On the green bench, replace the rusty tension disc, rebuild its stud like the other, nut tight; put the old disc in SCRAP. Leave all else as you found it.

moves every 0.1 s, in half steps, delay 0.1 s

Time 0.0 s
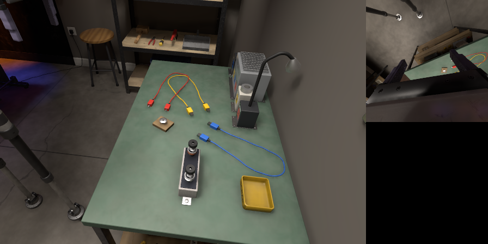C544 R405563396500600500535501594110e421529311

hold
B504502500
B514507500
B527513500
B539520500
B548524500
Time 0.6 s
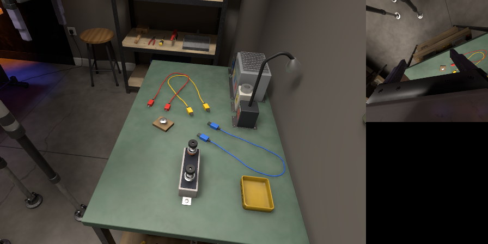C544 R413563397500600500535500594110e427529312

B553526500
B553526500
B549525500
B541521500
B530515500
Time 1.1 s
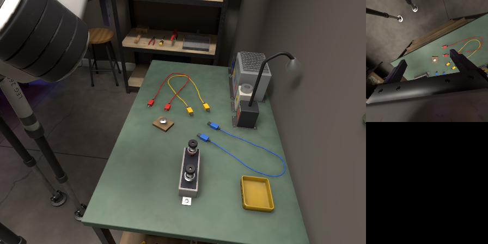C544 R447563401499600500535501594110e462529316

B517508500
hold
hold
hold
hold
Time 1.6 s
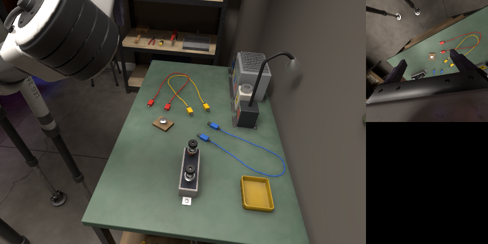C544 R450563402500600500535500594110e467529317

hold
hold
hold
R516498486500510500460
R538498468500522500460
